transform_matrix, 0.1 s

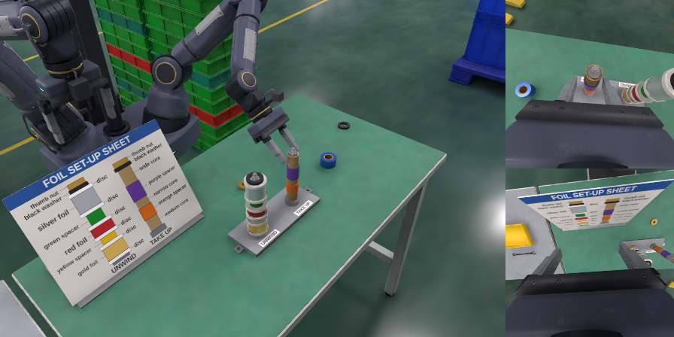R 372 -246 1214, 0 0 -100, 0 100 0, 110. L 568 184 979, 70 5 -71, 7 -100 0, 48. Base. Camera 1154 -540 1699, -55 54 -64, 73 68 -4
right matrix: -1.000 0.002 -0.001 0.372 0.002 1.000 0.001 -0.246 0.001 0.001 -1.000 1.214; gripper: 0.110
left matrix: 0.706 0.066 0.705 0.568 0.048 -0.998 0.046 0.184 0.706 0.002 -0.708 0.979; gripper: 0.048
base: 0.000 0.000 0.000

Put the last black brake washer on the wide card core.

right matrix: -1.000 0.002 0.000 0.372 0.002 1.000 0.001 -0.246 0.000 0.001 -1.000 1.215
left matrix: 0.698 0.171 0.696 0.529 0.121 -0.985 0.120 0.214 0.706 0.000 -0.708 0.971; gripper: 0.060
